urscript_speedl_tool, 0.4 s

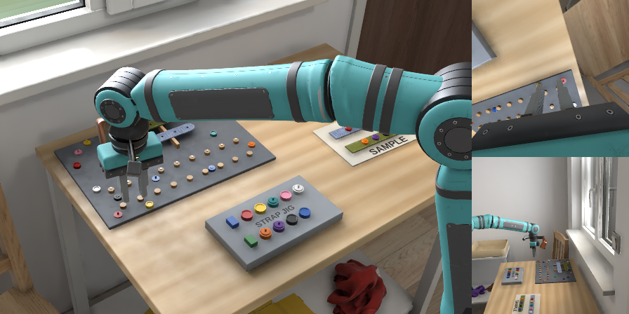R -161 841 889, 1 100 0, -89 1 -45, 25. Base. Camera 923, 3 64 77, 100 -4 0

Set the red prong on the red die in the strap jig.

speedl(in_tool([-0.031, 0.043, 0.068, -0.01, 0.01, 0.13]), a=5)
rq_move(196)
set_base([0.000, 0.000, 0.000])
